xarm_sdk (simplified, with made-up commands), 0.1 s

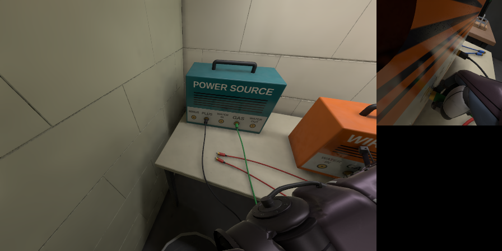R 18 -728 849, 37 -12 -92, -65 -74 -17, 0, tips 13 35 103, 23 46 105, 5 39 101, -9 36 47, -18 35 42. Base. Head -28 43. Camera 119 -40 1361, 65 -34 -68, -46 -89 0
arm.set_servo_cartesian([18.0, -728.2, 849.4, -169.8, -20.9, -45.2])
arm.set_gripper_position(0)
arm.move_thumb(12.6, 34.8, 102.7)
arm.move_index(23.3, 45.6, 105.2)
arm.move_middle(4.7, 39.0, 101.2)
arm.move_ring(-8.7, 36.1, 46.8)
arm.move_little(-18.2, 35.5, 42.4)
base.move(0.0, 0.0, 0.0)
head.move(-27.7, 43.0)

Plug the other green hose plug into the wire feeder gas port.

arm.set_servo_cartesian([24.2, -729.1, 848.2, -169.5, -21.3, -44.6])
arm.move_thumb(14.9, 54.3, 94.0)
arm.move_index(17.0, 34.1, 100.1)
arm.move_middle(4.8, 36.8, 99.9)
arm.move_ring(-8.8, 36.2, 46.7)
arm.move_little(-17.8, 35.6, 42.3)
